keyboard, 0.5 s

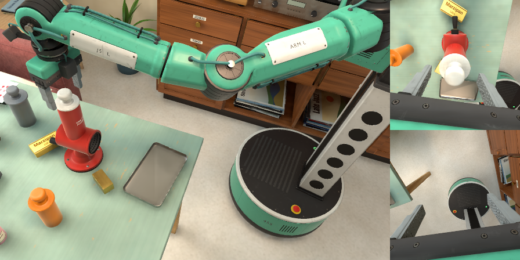R 126 397 1013, 0 100 0, 46 0 89, 110. L -260 555 541, -1 100 0, 46 0 89, 80. Camera 832, 8 77 63, 99 -11 0

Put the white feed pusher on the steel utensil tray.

L> f7
